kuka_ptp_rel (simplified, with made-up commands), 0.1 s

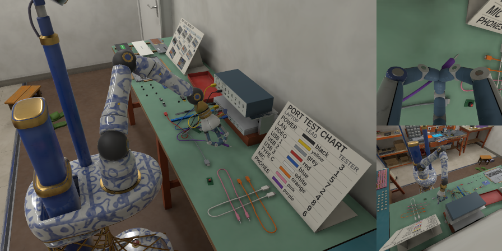R joints -71 49 -64 115 28 28 109, 529 61 855, 34 -40 -85, -40 -88 25, 0, tips 0 -7 133, 5 3 132, -7 5 133. Torso joints 474. Base. Camera 26 -916 1722, 27 77 -57, 94 -35 -3

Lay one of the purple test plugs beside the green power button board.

PTP_REL {A1 -2.77, A2 0.75, A3 -2.43, A4 2.18, A5 0.25, A6 1.85, A7 3.50}
SET_thumb({thumb_x 0.0, thumb_y 1.1, thumb_z -1.0})
SET_index({index_x -1.1, index_y 0.0, index_z -0.9})
SET_middle({middle_x 0.0, middle_y -0.9, middle_z -1.0})
